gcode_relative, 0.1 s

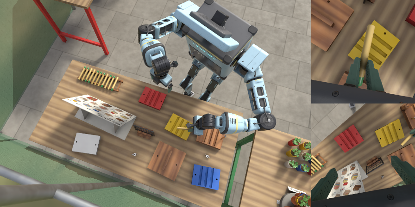R 488 -31 446, 0 0 -100, 0 100 0, 110. L 504 230 173, 24 -29 -92, -78 -62 -1, 14. Base. Camera 851 317 1540, -22 -25 -94, -68 73 -3

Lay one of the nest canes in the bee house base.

T2 G91 G1 X-1.9 Y2.8 Z3.1 A0.0 B0.0 C-2.5 S0.0
